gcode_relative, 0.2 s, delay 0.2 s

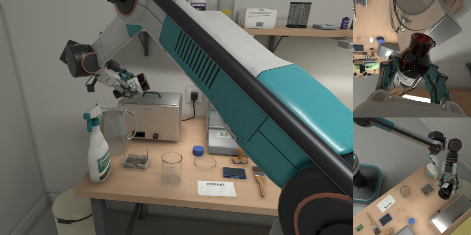R 857 -211 285, 3 -82 -57, 85 -27 45, 69. Camera 12 255 583, 71 -57 -41, -62 -78 2

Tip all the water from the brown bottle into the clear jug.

G91 G1 X-18.4 Y-9.3 Z-8.5 A10.3 B-4.5 C-0.4 S53.8
